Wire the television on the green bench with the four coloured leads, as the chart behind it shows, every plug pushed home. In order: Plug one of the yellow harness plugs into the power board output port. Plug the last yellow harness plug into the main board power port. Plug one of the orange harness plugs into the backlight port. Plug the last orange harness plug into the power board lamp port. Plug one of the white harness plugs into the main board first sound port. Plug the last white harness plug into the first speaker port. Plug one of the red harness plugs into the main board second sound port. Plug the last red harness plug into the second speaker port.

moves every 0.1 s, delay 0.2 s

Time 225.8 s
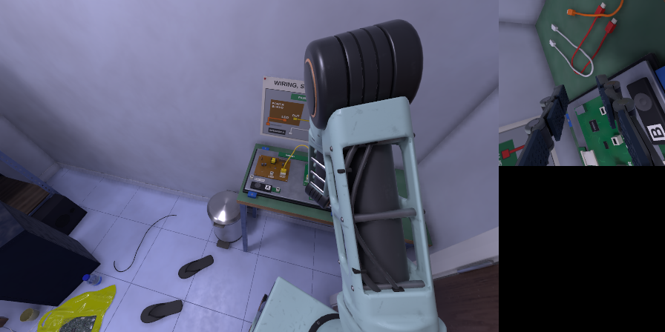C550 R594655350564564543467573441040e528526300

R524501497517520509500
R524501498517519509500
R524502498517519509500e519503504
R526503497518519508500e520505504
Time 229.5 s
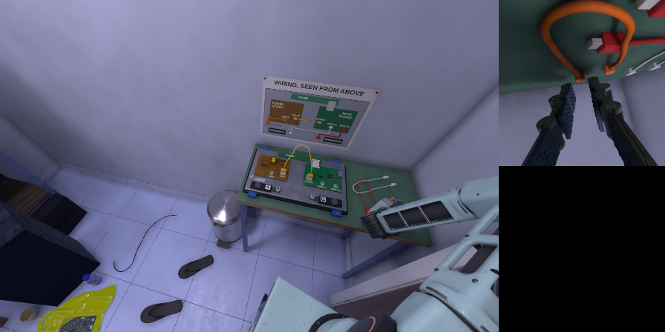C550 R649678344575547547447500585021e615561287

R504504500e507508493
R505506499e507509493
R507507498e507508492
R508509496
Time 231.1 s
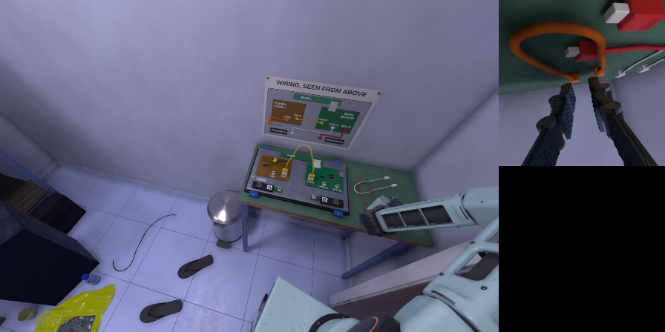C550 R650677348575546548446501584021e620565285

Re500500500
hold
hold
R499503500e508506491
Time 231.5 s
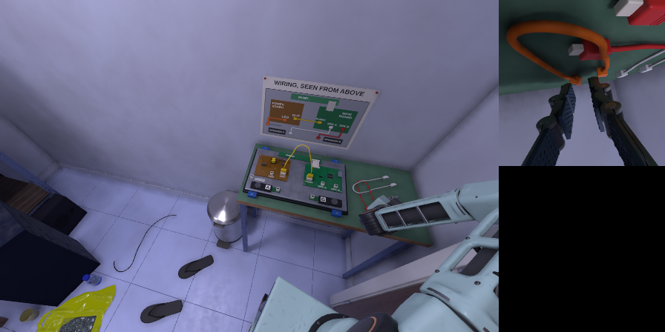C550 R649678348575546548445501584021e616564286

Re508506491
hold
hold
hold
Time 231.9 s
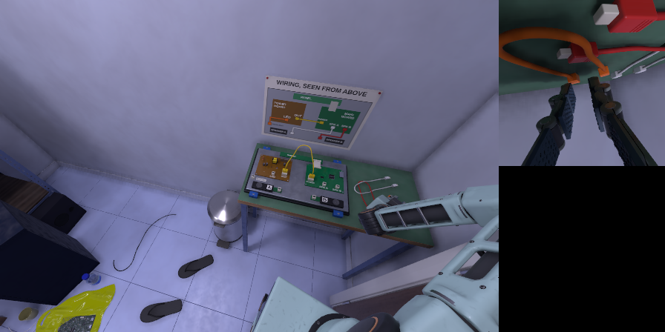C551 R649677348575545548445501584021e620565284

hold
hold
hold
hold
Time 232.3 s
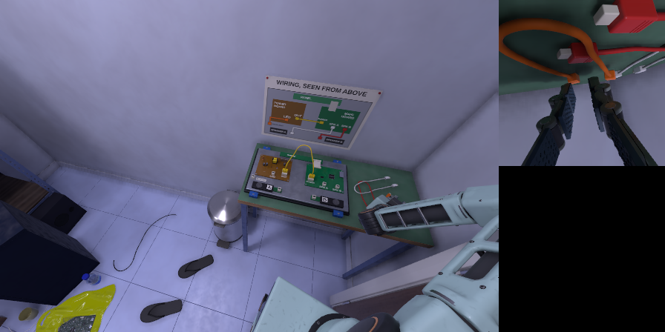C551 R649677348575545548445501584021e620565284

hold
hold
hold
hold
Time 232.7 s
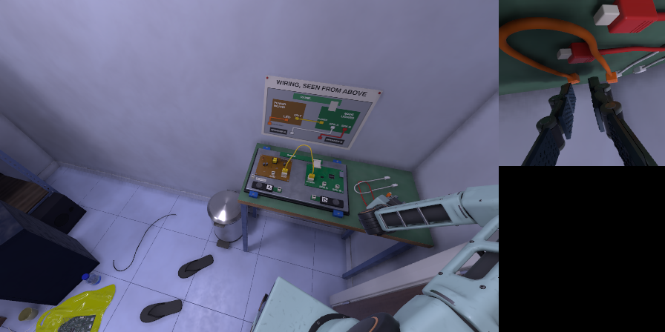C551 R649677348575545549445501584021e620565284

hold
hold
hold
hold
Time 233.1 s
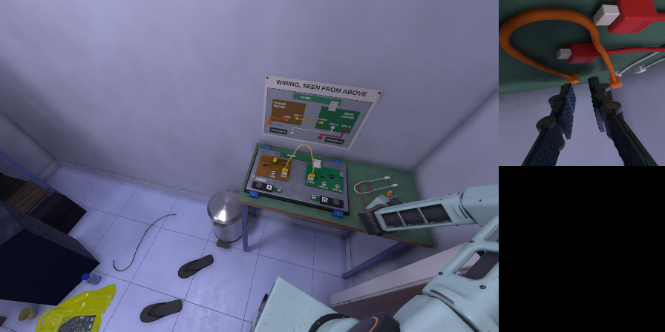C551 R649677348575545549445501584021e620565284

hold
hold
hold
hold
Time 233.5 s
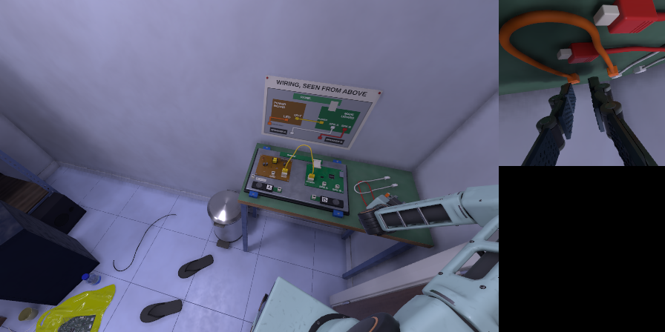C551 R649677348575545549445501584021e620565284

hold
hold
hold
hold
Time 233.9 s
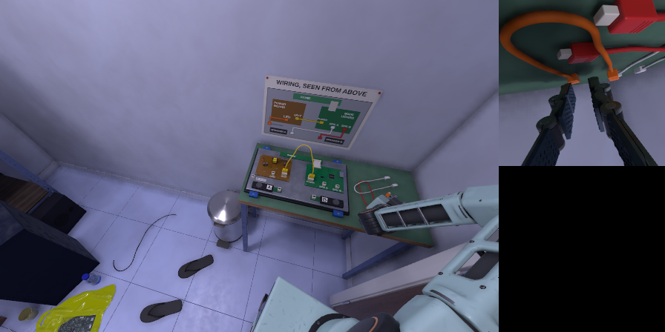C551 R649677348575545549445501584021e620565284

hold
hold
hold
hold
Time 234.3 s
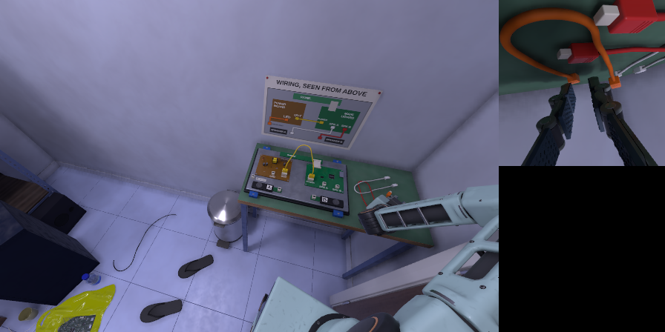C551 R649677348575545549445501584021e620565284

hold
hold
hold
hold
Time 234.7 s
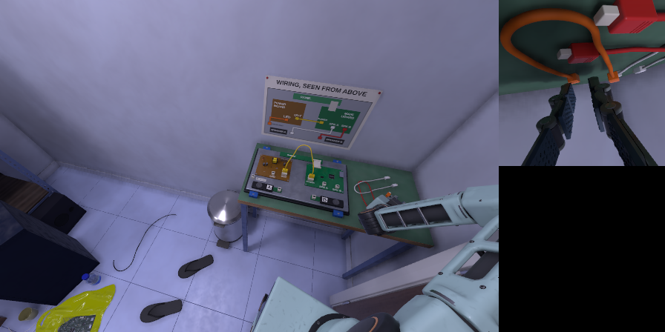C551 R649677348575545549445501584021e620565284

hold
hold
hold
hold
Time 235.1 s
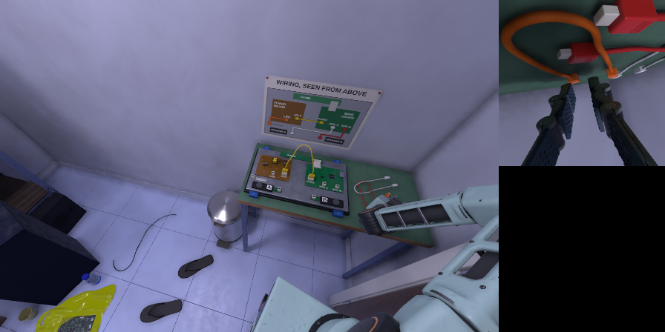C551 R649677348575545549445501584021e620565284

hold
hold
hold
hold
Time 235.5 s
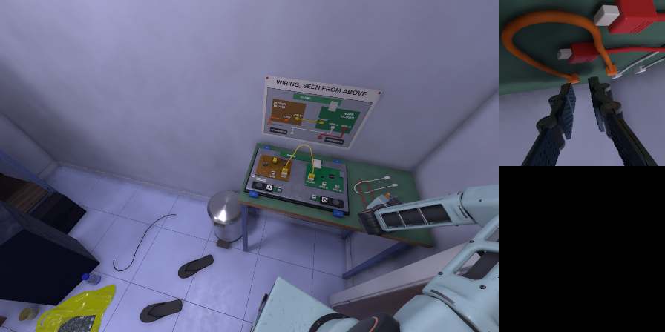C551 R649677348575545549445501584021e620565284

hold
hold
hold
hold
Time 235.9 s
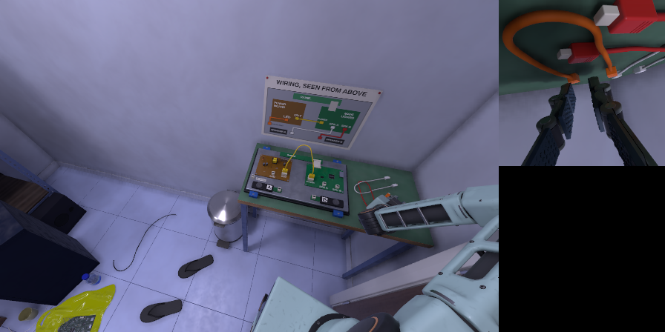C551 R649677348575545549445501584021e620565284

hold
hold
hold
hold
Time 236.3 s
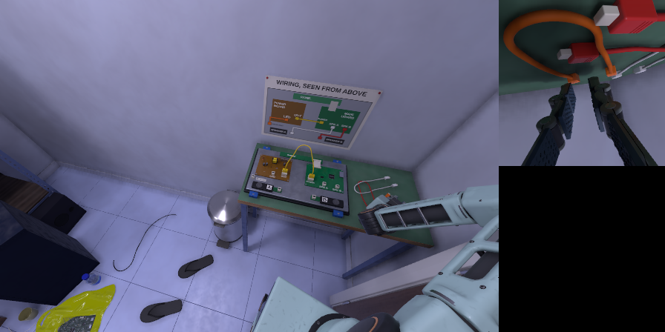C551 R649677348575545549445501584021e620565284

hold
hold
hold
hold
